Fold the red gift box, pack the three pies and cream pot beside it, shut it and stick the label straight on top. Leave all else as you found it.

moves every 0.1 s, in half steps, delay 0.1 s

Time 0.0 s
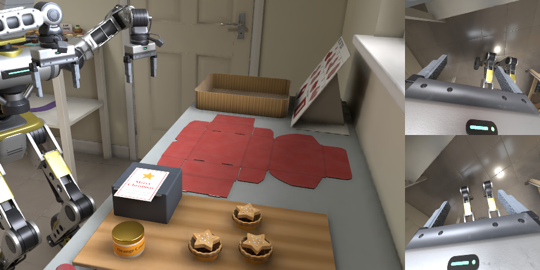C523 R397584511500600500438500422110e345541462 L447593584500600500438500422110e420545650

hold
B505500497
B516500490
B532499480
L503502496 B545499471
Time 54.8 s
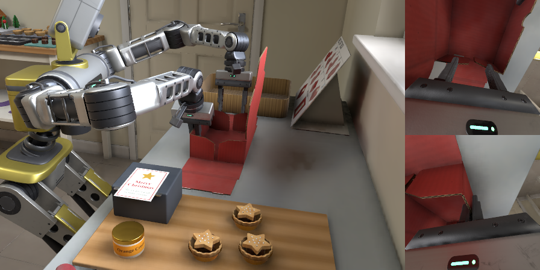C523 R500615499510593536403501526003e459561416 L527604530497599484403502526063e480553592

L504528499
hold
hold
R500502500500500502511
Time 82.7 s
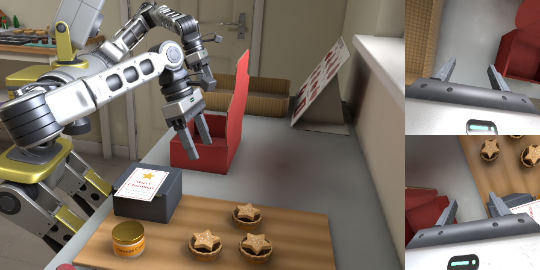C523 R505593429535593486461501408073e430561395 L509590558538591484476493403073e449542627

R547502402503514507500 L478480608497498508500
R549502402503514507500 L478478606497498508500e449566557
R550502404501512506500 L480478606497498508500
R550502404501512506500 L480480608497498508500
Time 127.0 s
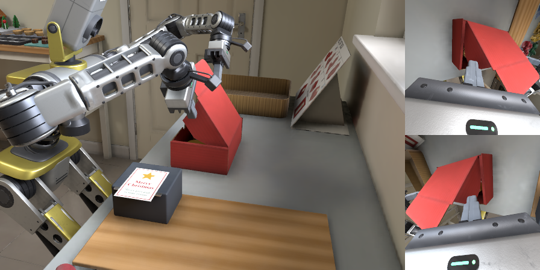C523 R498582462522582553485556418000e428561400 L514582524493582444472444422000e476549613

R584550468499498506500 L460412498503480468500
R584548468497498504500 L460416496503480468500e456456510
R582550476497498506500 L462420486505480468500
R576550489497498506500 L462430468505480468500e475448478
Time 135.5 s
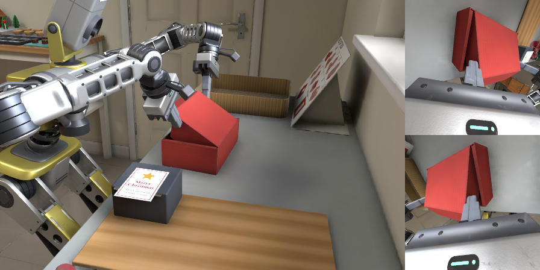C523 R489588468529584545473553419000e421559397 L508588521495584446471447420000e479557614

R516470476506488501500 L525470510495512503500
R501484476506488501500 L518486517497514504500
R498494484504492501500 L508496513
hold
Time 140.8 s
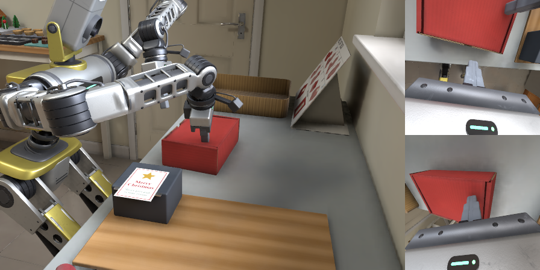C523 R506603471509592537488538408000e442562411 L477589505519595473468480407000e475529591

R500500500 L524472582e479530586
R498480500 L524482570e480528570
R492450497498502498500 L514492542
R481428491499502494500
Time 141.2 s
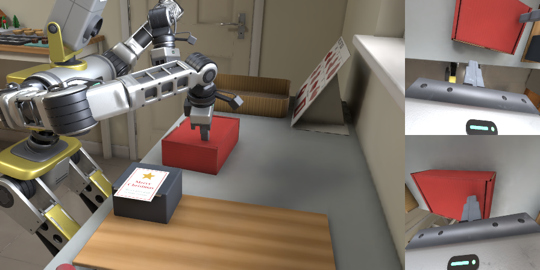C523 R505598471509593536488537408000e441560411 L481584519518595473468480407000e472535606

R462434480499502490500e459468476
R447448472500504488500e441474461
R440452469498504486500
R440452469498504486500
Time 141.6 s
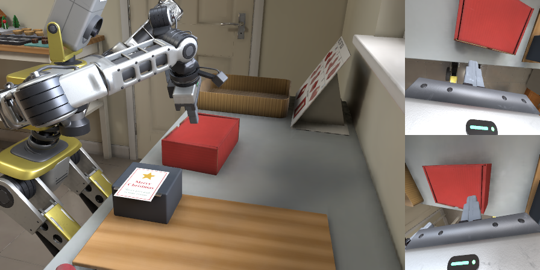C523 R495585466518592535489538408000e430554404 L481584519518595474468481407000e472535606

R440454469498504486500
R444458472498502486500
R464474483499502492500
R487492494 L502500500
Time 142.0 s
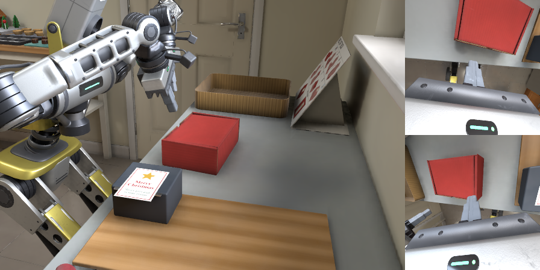C523 R484577460528590534491538408000e418553398 L481584519518595474468481407000e472535606

hold
hold
R490500458504502499528 L523504495495508505500
R480502416510504497500 L546508491490516511500
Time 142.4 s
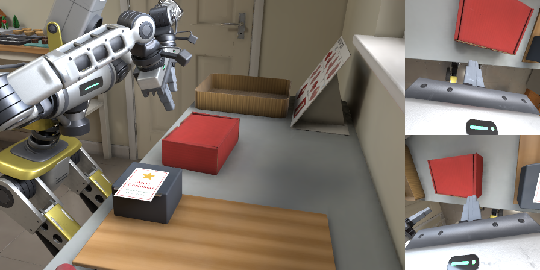C523 R483577457528589534490539408012e415555396 L483585519516595472467479408000e473536606

R475506397514504498500 L554510488488518512500
R474510399514504500500e427538473 L554508488488518512500
R474512401512506500500 L554508490488518512500
R474514399512506500500 L554508490488518512500
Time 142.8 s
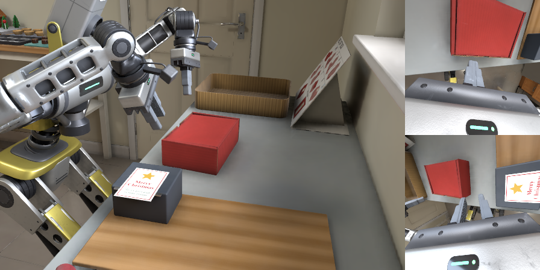C523 R478579435531585543487548413028e400564390 L495587516502593463457467416000e478545607

R474516399512504500500 L554508490488518512500
R474518401512504500500 L554508490488520512500
R474520401512504500500 L554508488488520512500e524520477
R474520401512504500500 L552508489488518512500
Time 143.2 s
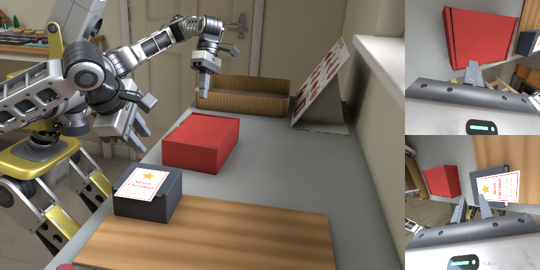C523 R472582414533580550485556419028e390570388 L507588514488589455449456426000e484551604

R476524403512506500500 L552508489488518512500
R479528410512506500500 L554508490488518512500
R490542442510504499500 L554508490488520512500
R501550476 L550508491490518513500
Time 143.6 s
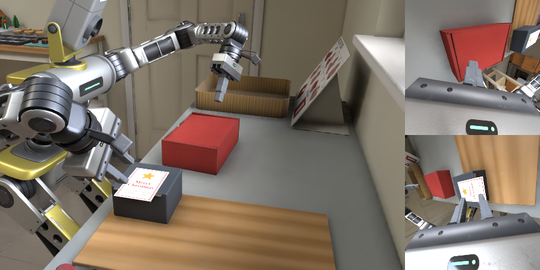C523 R468589396535575556482564425028e386574388 L518590512473583451445444438000e490556596

R507534495502500500500 L531504494493510507500
hold
hold
hold
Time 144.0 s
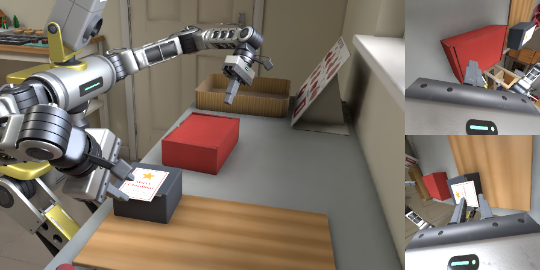C523 R469593395535575557482565426028e385574388 L522590511468580449444441442000e492558592

R504516517
R508532531500502500500
R507538533
R506534529
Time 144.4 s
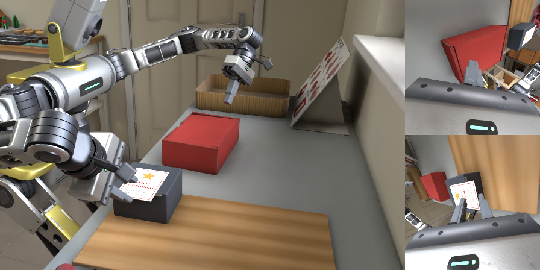C523 R470598400535575556482564426028e383576388 L522590512468580449444441442000e492558592

R505524521
R504512513
R503500507
R501492506
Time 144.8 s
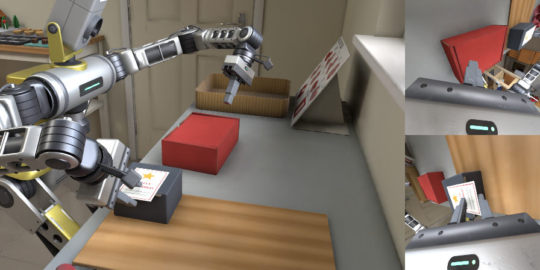C523 R471602403535575556482564426028e383576388 L522590511468580449444441442000e492558592

R501484504
R501480504
R501478506
R501480508e502490502
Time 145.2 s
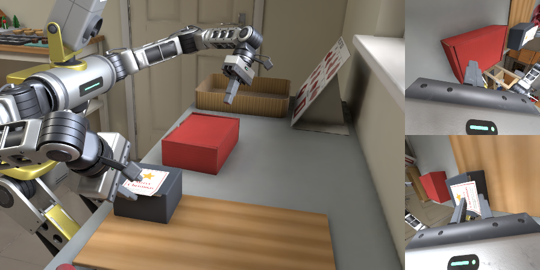C523 R471598404535575556482564426028e383576388 L522590512468580449444441442000e492558592

R501488506
hold
hold
hold
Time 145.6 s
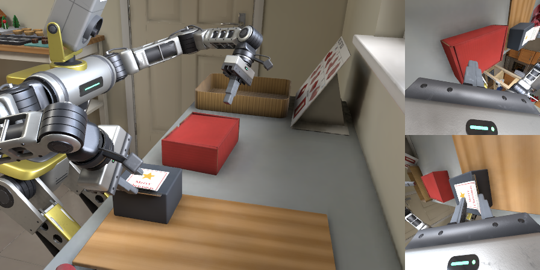C523 R471596405535575556482564426028e384575388 L522590511468580449444441442000e492558592

R500500500500500500472
hold
hold
hold
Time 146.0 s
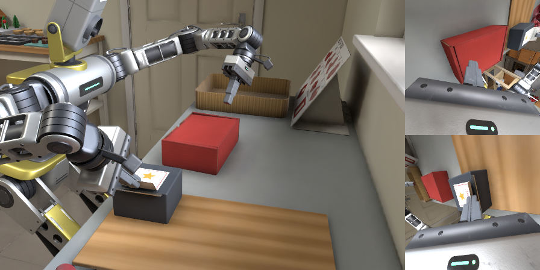C523 R471596405535575556482564426000e384575388 L522590511468580449444441442000e492558592

hold
hold
R502500502
R500494498
R499484494
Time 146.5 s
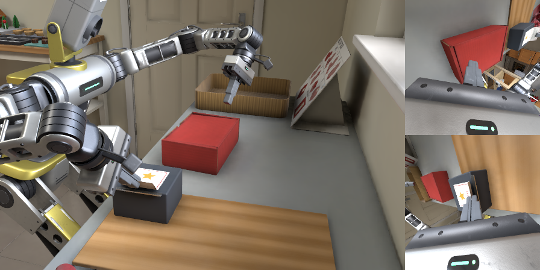C523 R471596405535575556482564426000e384574388 L522590511468580449444441442000e492558592

R496470485
R495454479
R495430479
R496412483500502502500
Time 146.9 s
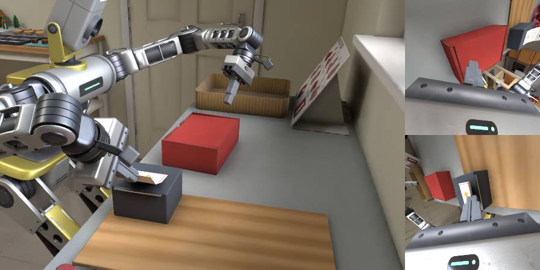C523 R470588401535575556482564426000e387572388 L522590511468580449444441442000e492558592

R505416507497512506500
R517432537493524509500
R529458565490534515500
R535480582489540517500e521472505
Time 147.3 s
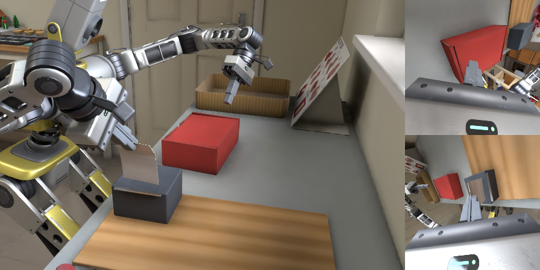C523 R472572405538578549470561427000e392567389 L522590511468580449444441442000e492558592

R537494590492544515500e521468507
R537498592492548513500
R537502590493548509500
R537504590493548507500
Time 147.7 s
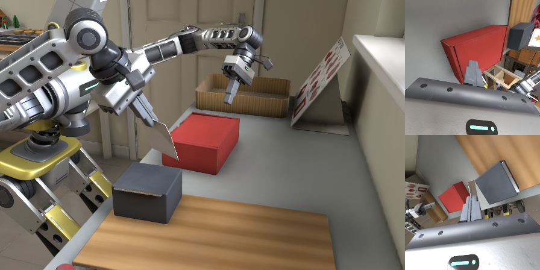C523 R480571425542586530441551437000e399560391 L522590511468580449444441442000e492558592

R537504590493548505500
R537504592493548503500
R537504590494550499500e566440544
R537506590496550497500e569436555
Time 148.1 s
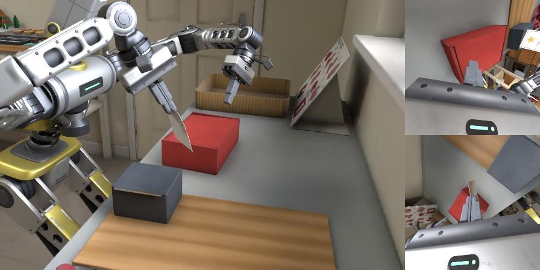C523 R488572444546588509421545459000e413548398 L522590511468580449444441442000e492558592

R537508590497548493500e571438567
R537510590495548491500
R535510590496548489500 L500502500
R535510590496546487500
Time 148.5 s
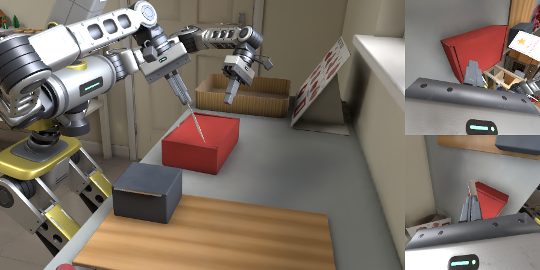C523 R496573464550586488413548488000e429536415 L522590511468580449444441442000e492558592

R536514588496546483500
R538518588497546481500
R535522590499544480500
R532524584499538482500
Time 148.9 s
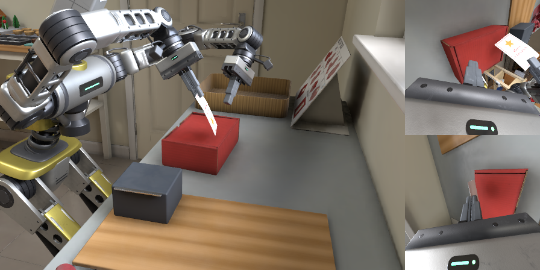C523 R504577483552579468420558515000e442530440 L522591511468580449444441442000e492558592

R521516552498524488500
R508506517
hold
hold
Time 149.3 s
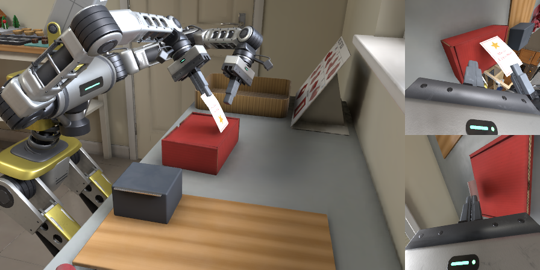C523 R507579492552575459428564526000e446531450 L522591511468580449444441442000e492558592

R496512501
R489526504e500500500 L500500498
R477534507 L496502487
R466532511 L490506472
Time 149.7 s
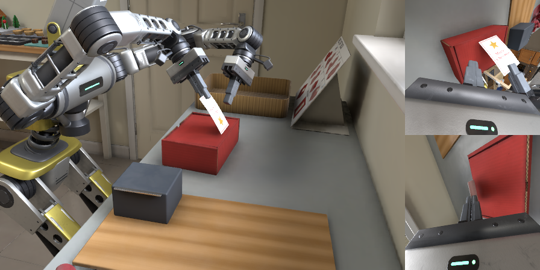C523 R506583492552575459428564525000e446531450 L522591511468580449444441442000e492558592

R466536511 L483512451e508496473
R470540512 L477516436e509492463
R479542507 L474520429e510496459
R485542506 L476524430500500500500e511502455
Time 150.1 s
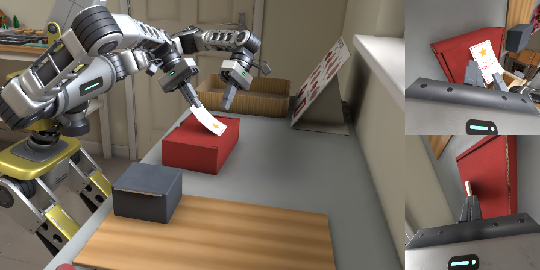C523 R499591494552575459428564525000e447532451 L518593500468580449444441442000e494557585

R491538505 L479528438e510506459
R494530501 L483526451e507504469
R498518500 L488524470e505506482
L494522485
